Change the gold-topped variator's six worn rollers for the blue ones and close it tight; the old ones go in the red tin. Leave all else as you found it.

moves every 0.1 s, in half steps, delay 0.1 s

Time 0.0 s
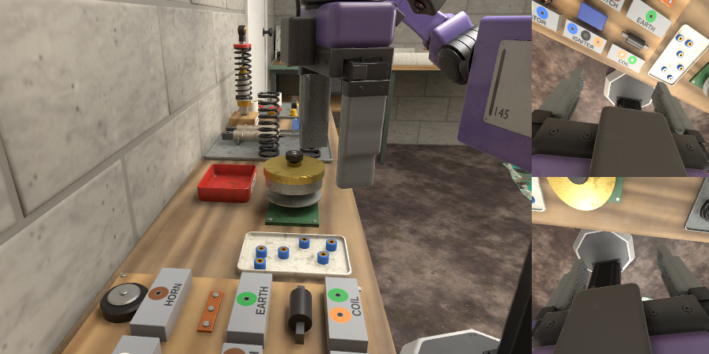C523 R538536437500600500481500598094e574481513 L514531332500600500481500598094e596457334

hold
B505500499
B518500497
B533500495
B540500493
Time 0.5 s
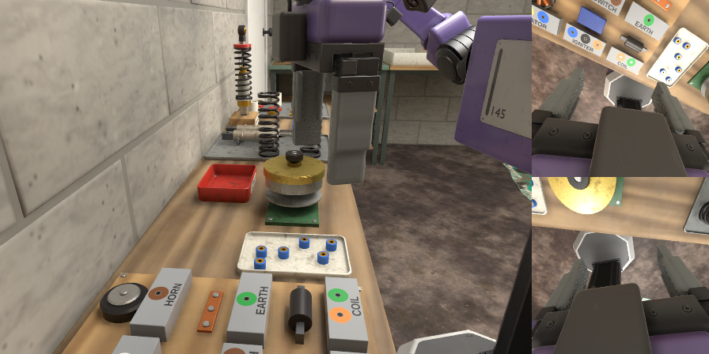C523 R533535436499600500482500598094e568481512 L508530331499600500481500598094e589457333

B537500494
B524500496
hold
hold
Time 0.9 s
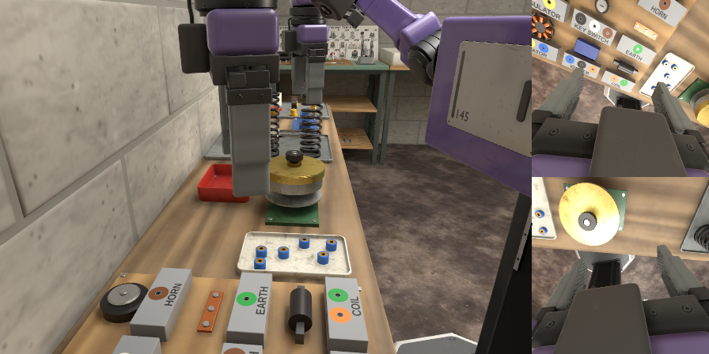C523 R521536435500600500483500599094e558481511 L494532331500600500483500598094e577457332

hold
hold
hold
hold
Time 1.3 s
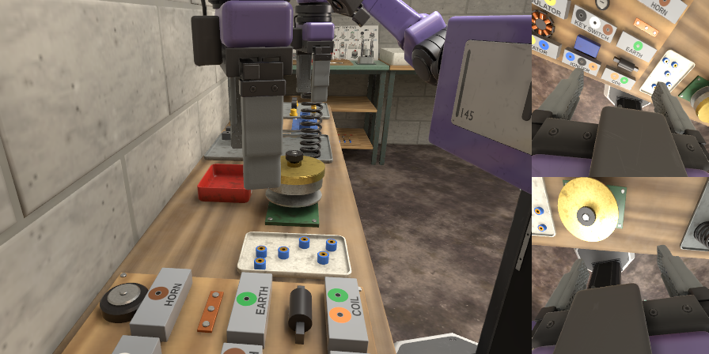C523 R521536435500600500483500599094e559481511 L495531331500600500483500598094e577457332

hold
hold
hold
hold
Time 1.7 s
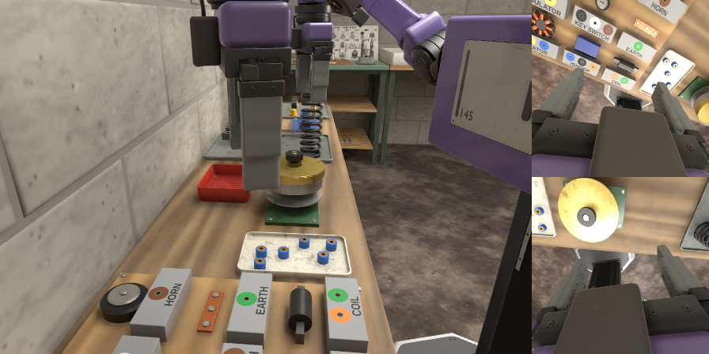C523 R521536435500600500483500599094e558481511 L495531331500600500483500598094e577457332

hold
hold
R496512491500522500460 L502472500
R490526480500548500460 L502442498
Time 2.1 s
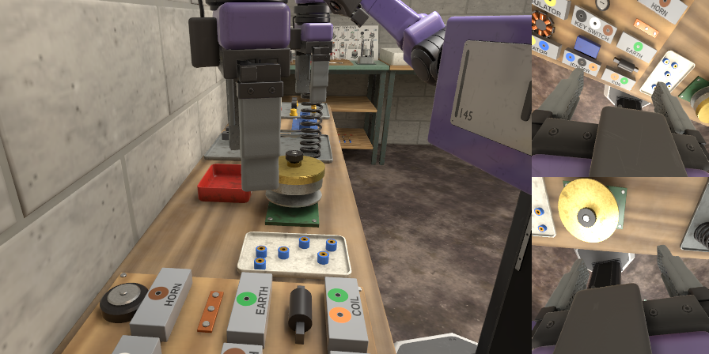C523 R521536435500600500485500599087e558480510 L496530331500600500483500598094e578457332

R482544466500580500460e483472462 L508406491
R478554457500602500490e477466449 L521386478
R477562451500616500500e474460436 L550394451
R475564450500618500500e473460429 L573418429
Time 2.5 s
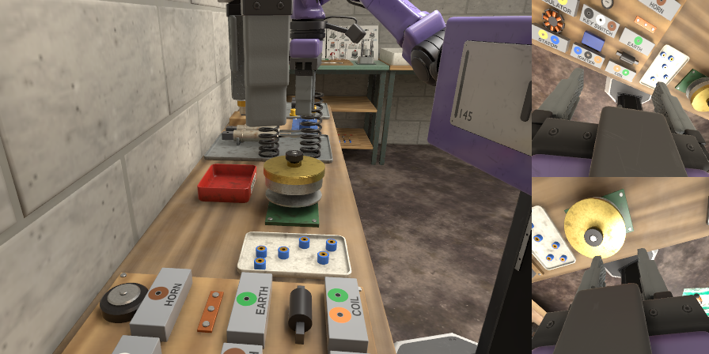C523 R518545428501600500539499592046e555474502 L499513327499600500483500598094e583454330

R481550460500594502500e481468441 L575452427
R487534473500566502500e488480459 L563474441
R491522484498544502500 L547484456
R492518488498534502500 L542486463
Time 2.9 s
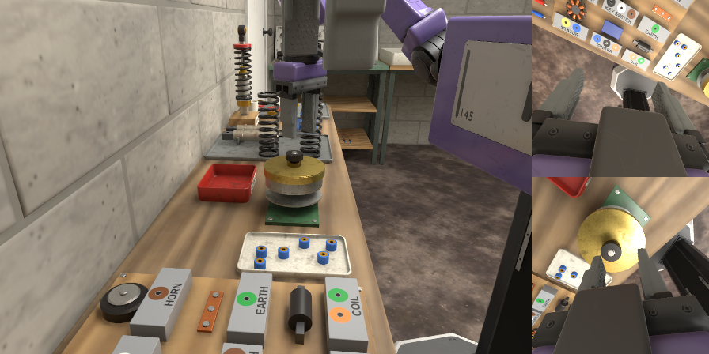C523 R515552423500600501577499564046e552470493 L510506316499600500482500598094e594451325

R492518488498530502500 L541490465500500498500e539508424
R493516486500528500500 L552498451e550540351
R495514485500526500500 L566506432e560582298
R496510487500522500500 L565534427e553612303
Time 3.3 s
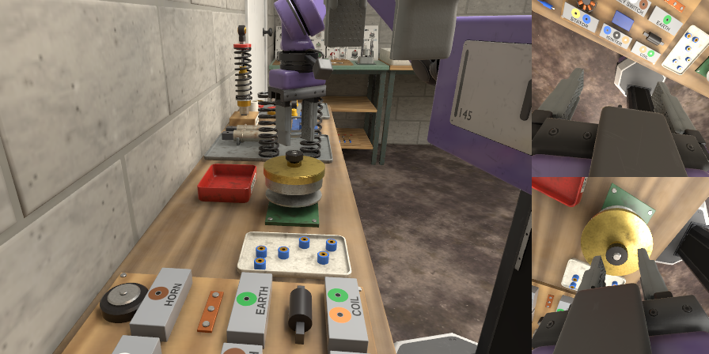C523 R514555420500600500588500548046e551468489 L521506307500600501483500598094e603456305

L547580448498500502500e528626336
L523614476e504622376
L507620495e491608413
L500600500e489586441
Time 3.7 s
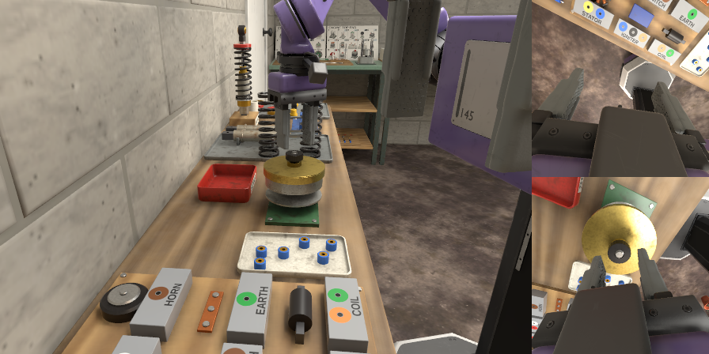C523 R514555420500600500589500545046e551468488 L525521302500600499483501598094e606477280

L500570500e493560464
L502542500e496536481
L502520502
hold
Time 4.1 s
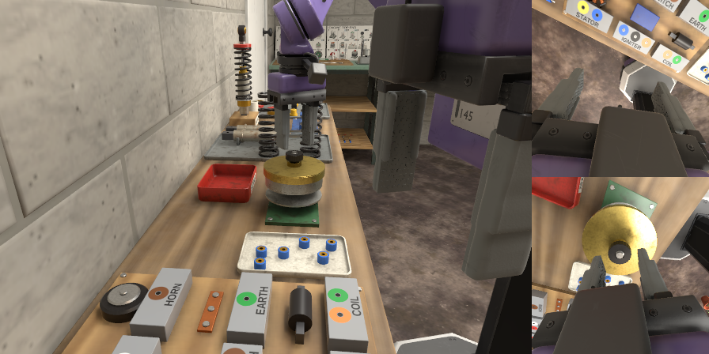C523 R514555420500600500589500545046e551468488 L525531302500600499483501598094e604485276

hold
hold
R500514500
R498528500
R498536500
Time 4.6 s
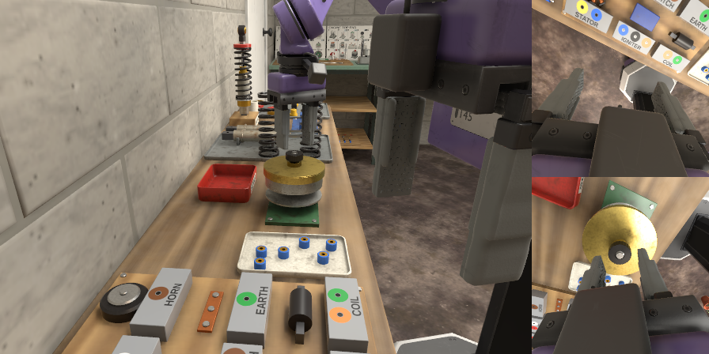C523 R514557420500600500589500545046e550468488 L525531302500600499483501598094e604485276

R498532500
R500524500
R502516500
Re494506501
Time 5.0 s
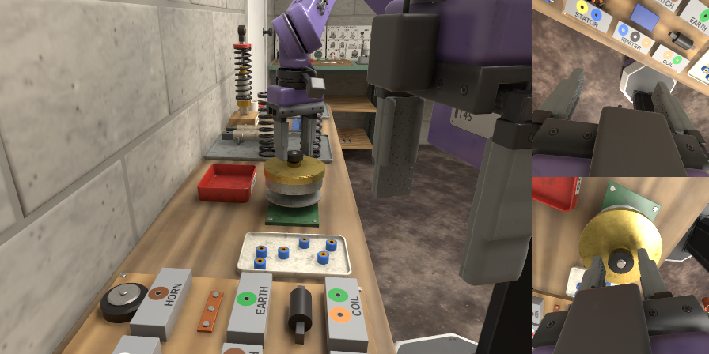C523 R513562420500600500589500545046e548469486 L525531302500600499483501598094e604485276

R500502500500500500460
R498500500500500500460
R500500500500500500465
hold
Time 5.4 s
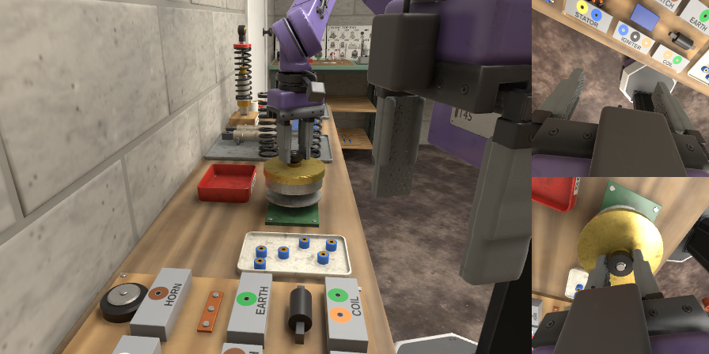C523 R513563420500600500589500545033e548470487 L525531302500600499483501598094e604485276

R500500500500492500500
R500500500500454500500e489518514
R500500500500408500500
R500500500500374500500e475550536
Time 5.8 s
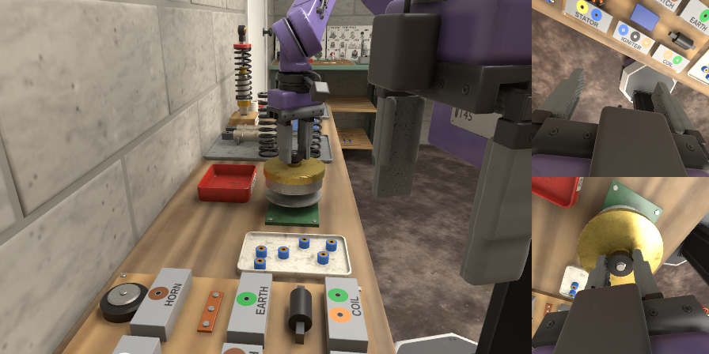C523 R513563420500600500570500571033e546472489 L525531302500600499483501598094e604485276

R500498500500362500500
R500498500500360500500e477556534
R500498500500358500500
R500498500500358500500e480554529
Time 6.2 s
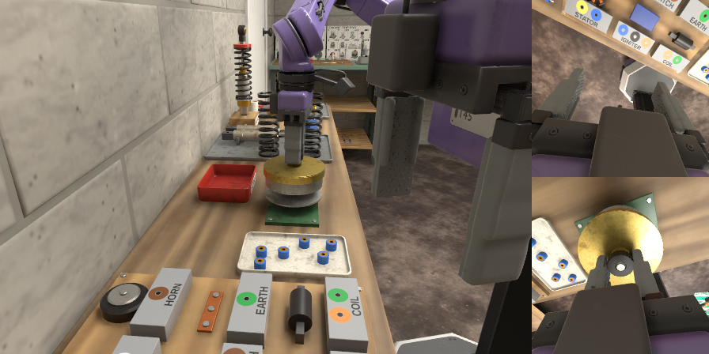C523 R513562420500600500493500600033e542481494 L525531302500600499483501598094e604485276

R500498500500358500500
R500498500500360500500e484548519
R500498500500358500500
R500498500500358500500e487546516
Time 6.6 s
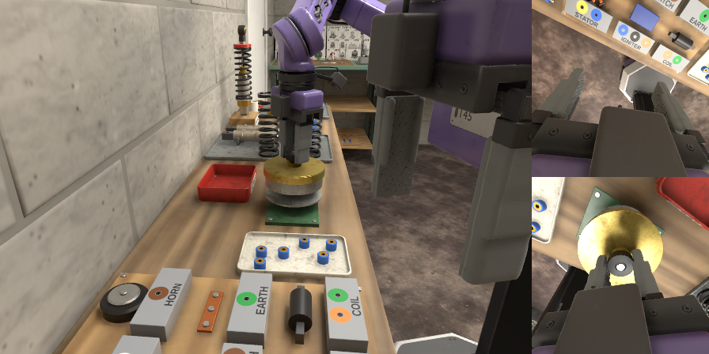C523 R513562420500600500428500569033e540489498 L525531302500600499483501598094e604485276

R500498500500358500500
R500498498500360500500e488542510
R500498498500358500500
R500498498500358500500e490540508
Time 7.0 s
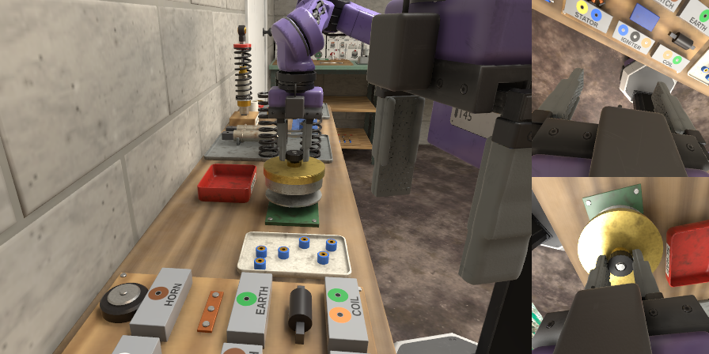C523 R513562420500600500400500492033e538497500 L525531302500600499483501598094e604485276

R500498498500358500500
R500498498500358500500e492538509
R502498498500358500500
R502498498500358500500e493538505
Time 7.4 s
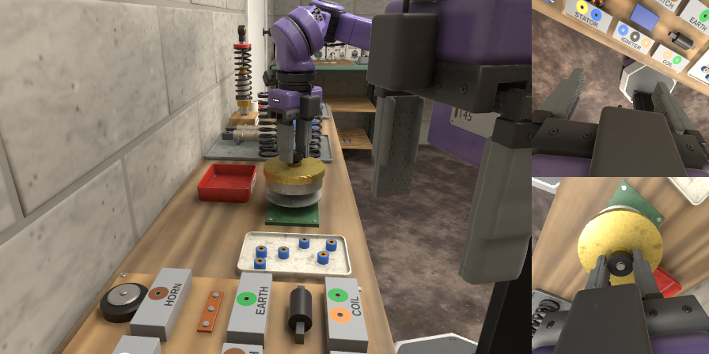C523 R513562420500600500440500420033e536503501 L525531302500600499483501598094e604485276

R502498500500358500500
R502498500500358500500e495538505
R502498500500358500500
R502498500500360500500e494534499
